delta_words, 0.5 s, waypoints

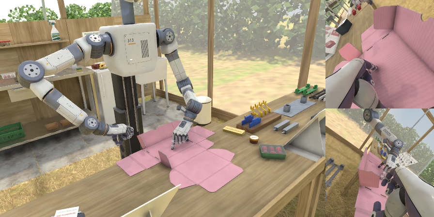R -221 571 1036, 33 93 17, 81 -37 44, 24, tips 16 20 106, 16 74 108, 6 43 74, -10 40 66, -22 39 60. L 55 657 1125, 1 100 0, 75 -1 66, 73, tips 17 13 122, 16 -108 123, 7 -43 74, -10 -40 66, -21 -39 59. Base. Camera 669, -2 36 93, 100 7 0

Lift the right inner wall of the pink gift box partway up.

R right 18 down 13 near 28 tipaway 0 open 1t500500500m500500500r500500500l500500500 L down 9 away 1 tipleft 1 close 16t494494500i501498498m500500500r500500500l501500500 B500500500
